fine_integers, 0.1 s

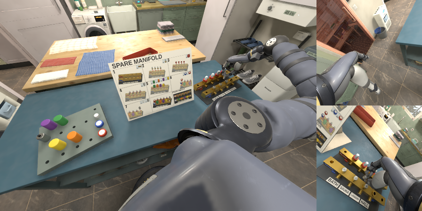R 189 -732 132, 0 1 -100, 99 -14 0, 9, tips 15 35 124, 24 59 126, 6 59 125, -10 43 56, -22 42 51. L 297 558 239, 0 0 -100, -88 -48 0, 96, tips 15 12 123, 21 -106 124, 4 -106 125, -12 -107 122, -28 -104 102. Base. Head -45 52. Camera 102 -53 525, 43 -43 -79, -71 -70 0
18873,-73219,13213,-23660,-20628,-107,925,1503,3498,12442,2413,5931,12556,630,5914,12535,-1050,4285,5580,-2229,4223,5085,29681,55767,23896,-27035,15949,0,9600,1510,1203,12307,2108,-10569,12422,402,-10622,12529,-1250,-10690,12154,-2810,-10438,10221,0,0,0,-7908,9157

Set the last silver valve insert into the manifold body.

17283,-77895,12401,-24882,-19151,27,0,1587,4629,12097,2287,5333,12372,609,5421,12357,-1070,4305,5568,-2188,4223,5069,29707,55793,23885,-27035,15945,3,9600,1510,1203,12307,2108,-10568,12422,402,-10621,12529,-1250,-10690,12154,-2810,-10438,10221,-1,1,-1,-7906,9157
